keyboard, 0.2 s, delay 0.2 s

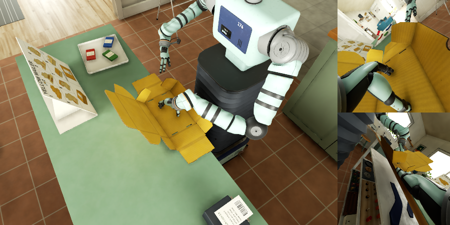R -33 973 983, -5 95 -30, -15 -31 -94, 23, tips 47 87 62, 22 121 81, 4 126 89. L -3 942 653, -2 100 1, 82 2 -57, 81, tips 13 6 103, 18 -89 104, 3 -90 105. Base. Camera 1775, -1 83 56, 100 1 0

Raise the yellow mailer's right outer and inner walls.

R> d2 f14 s8 k2 e2 L> x1
